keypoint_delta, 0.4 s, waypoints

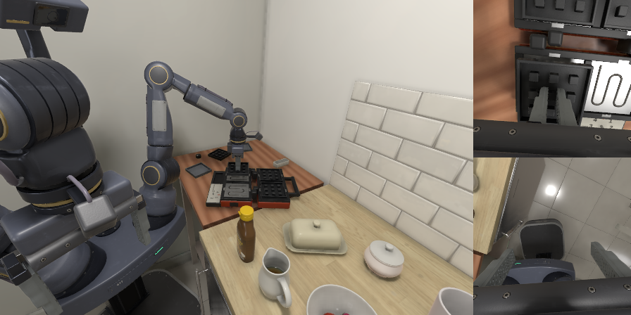R -181 269 185, 0 100 0, -57 0 -82, 110. L 7 481 800, 0 100 0, -4 0 -100, 11. Base. Camera 568, 0 48 88, 100 0 0

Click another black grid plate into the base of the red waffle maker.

R500500500500500500500500500 L501524502500500510499500488 B500500500
